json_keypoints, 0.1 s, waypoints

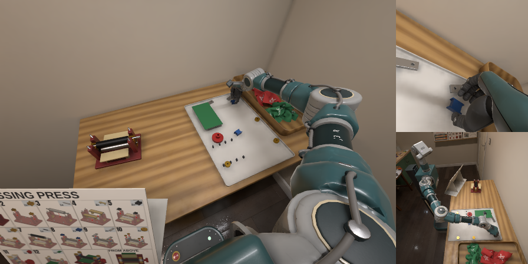R 658 -490 835, 0 0 -100, 97 -24 0, 33, tips 15 23 124, 21 71 125, 4 70 125, -13 70 122, -27 71 109. Base. Head -23 52. Camera 123 -35 1385, 57 -24 -79, -39 -92 0
{"arm": {"points": [657.4, -489.8, 954.6, 632.0, -483.9, 834.6, 683.4, -496.3, 834.7], "thumb": [14.9, 23.1, 124.1], "index": [21.2, 71.4, 125.0], "middle": [4.1, 70.5, 125.1], "ring": [-12.5, 69.6, 121.8], "little": [-27.0, 71.4, 109.1]}, "base": [0.0, 0.0, 0.000], "head": [-0.399, 0.906]}

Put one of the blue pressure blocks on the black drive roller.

{"arm": {"points": [658.0, -490.0, 942.6, 633.8, -484.5, 822.7, 681.6, -495.6, 822.6], "thumb": [14.9, 27.1, 124.1], "index": [21.4, 69.4, 124.9], "middle": [4.1, 68.6, 125.0], "ring": [-12.5, 69.5, 121.8], "little": [-27.0, 71.1, 109.1]}, "base": [0.2, 0.0, 0.000]}
